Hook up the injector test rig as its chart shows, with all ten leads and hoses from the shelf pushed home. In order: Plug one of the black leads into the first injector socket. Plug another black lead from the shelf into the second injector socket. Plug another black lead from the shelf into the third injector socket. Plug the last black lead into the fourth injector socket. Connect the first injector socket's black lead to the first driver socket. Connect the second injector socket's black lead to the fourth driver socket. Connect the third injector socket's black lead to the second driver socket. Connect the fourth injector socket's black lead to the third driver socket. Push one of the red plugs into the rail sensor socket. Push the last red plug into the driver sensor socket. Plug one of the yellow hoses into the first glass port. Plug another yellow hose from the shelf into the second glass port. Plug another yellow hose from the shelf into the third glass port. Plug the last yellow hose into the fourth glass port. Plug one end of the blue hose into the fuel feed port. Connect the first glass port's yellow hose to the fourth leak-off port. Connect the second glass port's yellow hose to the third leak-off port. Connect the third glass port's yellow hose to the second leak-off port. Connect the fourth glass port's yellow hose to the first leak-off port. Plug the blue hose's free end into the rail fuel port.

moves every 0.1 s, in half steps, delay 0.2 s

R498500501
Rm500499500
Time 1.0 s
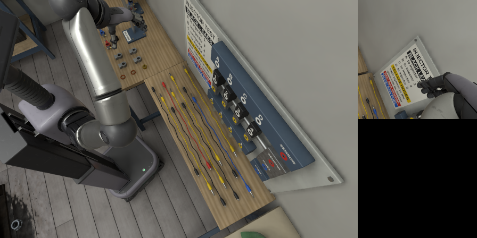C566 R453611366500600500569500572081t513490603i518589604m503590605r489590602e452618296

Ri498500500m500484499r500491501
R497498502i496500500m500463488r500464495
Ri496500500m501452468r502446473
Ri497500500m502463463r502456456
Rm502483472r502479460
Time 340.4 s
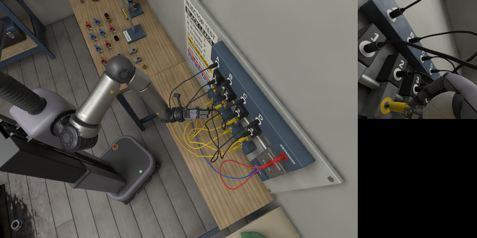C566 R518687340597520513523412459000t513533603i514547605m506537556r492534550e440635354

R538502524t501506498i501492497
R541506521t503505499i501495498m500501499r500501499
R543506523500498500500t503505499i501497499m500500501r500501500
Rt503508498i501495499r500500501
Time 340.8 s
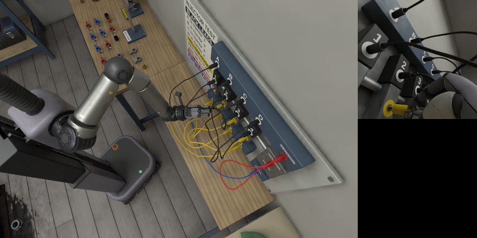C566 R519686341597520512523412459000t510531604i514545605m506537554r492535548e441635354

R515504506
R507502500m500500501
R504502499r500500501
R506502501
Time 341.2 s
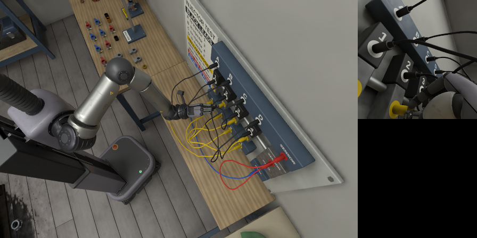C566 R522687342597519512523412459000t510530604i514544605m506537555r492536548e441636354

Rt502506499i500497499
Rt502505499i500498499m500500501
Rt502504499i500499499r500499501
Ri500499500m500500502r500499502
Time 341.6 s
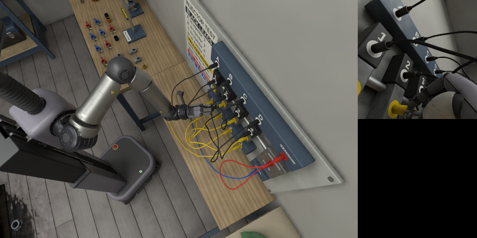C566 R521687342597519513523412459000t511530604i514544605m506537555r492536549e441636354

Ri500499500m500499502
Rm500499502r500500502
hold
R506502501t501503499i500500499m500500501r500500501
R500500500t501500499i499504500m500500502r500499502
Rt501496500i499508501m499500504r500499503
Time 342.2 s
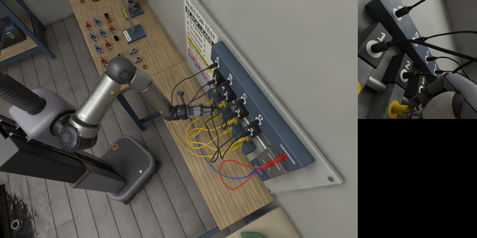C566 R521687342597519513523412459000t512529605i514545605m506536558r492535552e441636354

Rt501495500i499509501r500499503
R491502504t501495501i499509501m500500502
R474508512t500497500i499505500
R458530517i500502500
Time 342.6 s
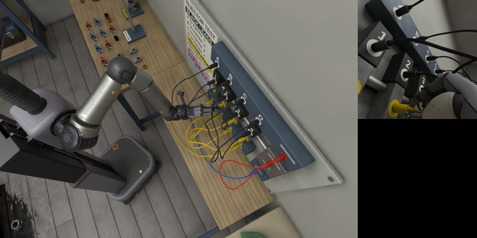C566 R522687342597520513523412459006t512526604i513552605m505536562r492534555e441635354

R448564514
R440590510500498503500
R431598512500494507500i500499500
R422590519501488514500
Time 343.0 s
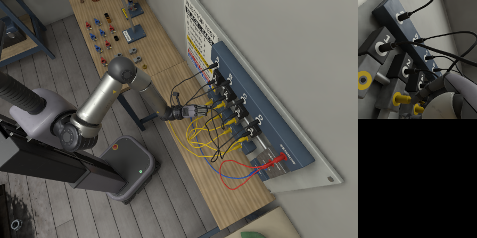C566 R515694344597520513523412459009t512524604i513555605m506536562r492533555e441638356

R413576531504482522500
R414564535503478528500
R423552538504474532500
R435544537503472533500
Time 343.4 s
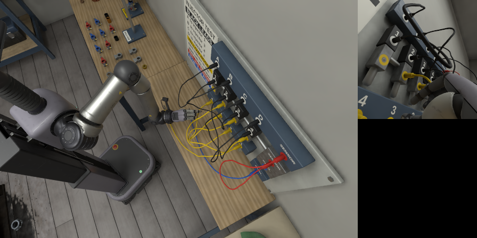C566 R502710348594529520535415460009t512524604i513554605m506536562r492533555e441648360

R444538535504472535500
R448534534504472535500e478482511
R451532532504472535500
R457530525503472533500
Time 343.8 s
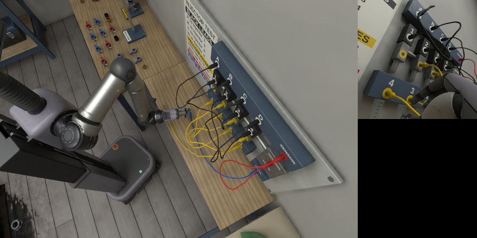C566 R490718355582546536557425466009t512524604i513554605m506536562r492533555e438647363

R460528520503472533500
R464526515504472535500
R464524509504472535500
R467522503504472535500
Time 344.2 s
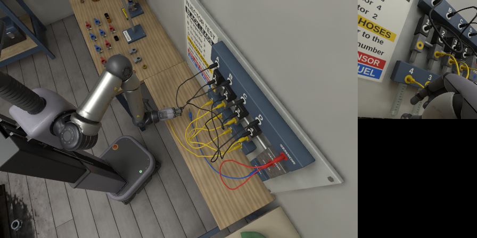C566 R482724360564560549576439476009t512524604i513554605m506536562r492533555e435644364

R468520497503472533500
R470520493503474533500
R472520489503474533500
R472518483504472535500
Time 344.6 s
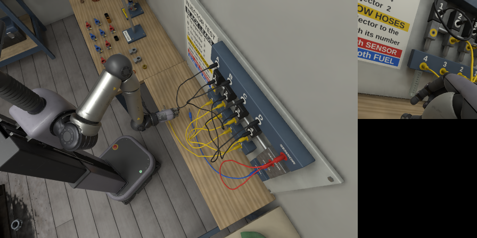C566 R476729361541569559590457489009t512524604i513554605m506536562r492533555e436642362

R473518481504472535500
R473518478502472536500
R473520478502472536500
R473520478503472533500
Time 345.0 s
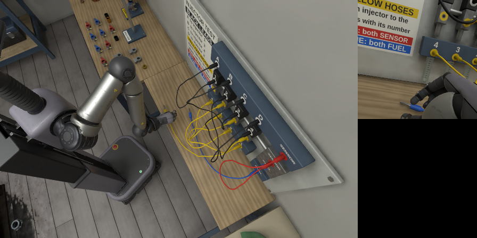C566 R471732358516574566597476503009t512524604i513554605m506536562r492533555e439641359

R471524479504474532500
R470524480503478528500
R472524483501484522500
R479516489
